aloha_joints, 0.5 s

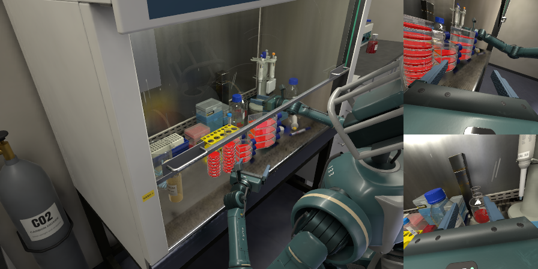R joints 58 55 -47 85 26 -20 45, 707 -362 937, 99 12 -2, 12 -99 -3, 58. L joints 17 35 -24 126 -89 38 -39, 416 26 866, 34 -94 2, -94 -34 -1, 100. Torso joints 195. Camera -94 741 1535, 64 -57 -51, -68 -73 -5
[0.296, 0.607, -0.426, 2.192, -1.556, 0.656, -0.682, 0.91, 1.010, 0.954, -0.821, 1.476, 0.450, -0.350, 0.782, 0.53, 0.195]

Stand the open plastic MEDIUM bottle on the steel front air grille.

[0.296, 0.607, -0.426, 2.191, -1.554, 0.657, -0.684, 0.91, 1.201, 0.839, -0.996, 1.248, 0.621, -0.408, 0.607, 0.53, 0.195]
